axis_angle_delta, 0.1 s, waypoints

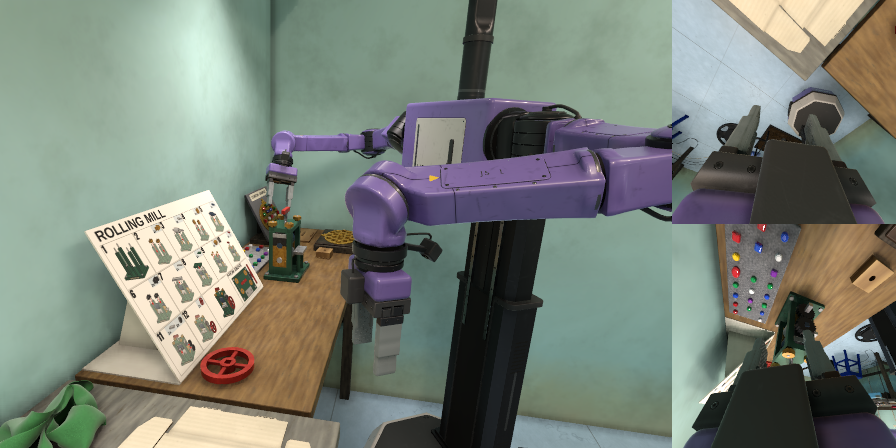R 418 -427 192, 16 41 -90, -98 -4 -19, 53. L 438 370 155, 0 1 -100, 0 -100 -1, 65. Base. Camera 647 792 452, -32 -91 -25, -95 32 4

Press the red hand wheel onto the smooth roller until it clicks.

right position: 7.2 9.2 5.3; rotation: -0.57 -0.37 0.74 57.7
left position: 0.0 0.1 0.0; rotation: -0.95 0.30 0.01 0.1
base: 0.0 0.0 0.0
